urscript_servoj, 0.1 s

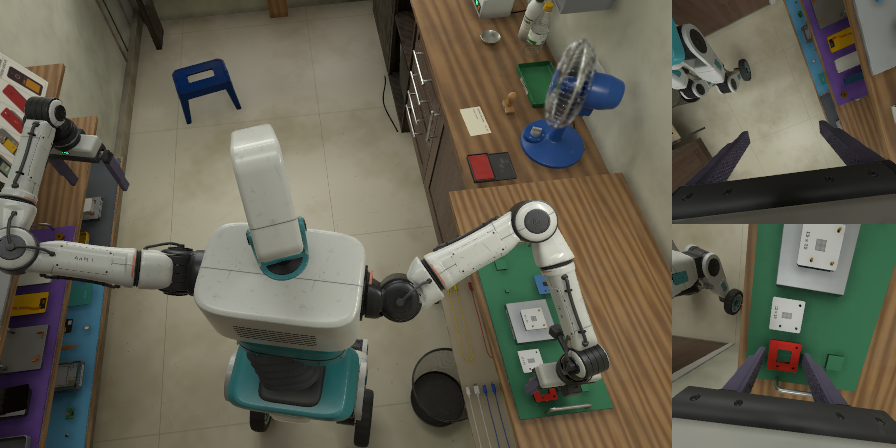R joints 123 49 88 107 -105 -62 12, -22 -628 854, 0 0 -100, 25 -97 0, 68. L joints 30 118 -15 97 117 -103 -1, 286 540 1098, 0 0 -100, 0 100 0, 128. Torso joints 323. Base. Camera -359 -191 2139, 50 9 -86, 14 -99 -3
servoj([2.1386, 0.8636, 1.5403, 1.8631, -1.8282, -1.0878, 0.2165]) # right
rq_move(120) # right
servoj([0.5199, 2.0622, -0.2655, 1.6908, 2.0396, -1.8004, -0.0177]) # left
rq_move(0) # left
set_torso([0.323])
set_base([0.000, 0.000, 0.0000])

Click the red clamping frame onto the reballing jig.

servoj([2.1369, 0.8684, 1.5505, 1.8631, -1.8227, -1.0785, 0.2140]) # right
set_base([0.000, 0.000, 0.0003])
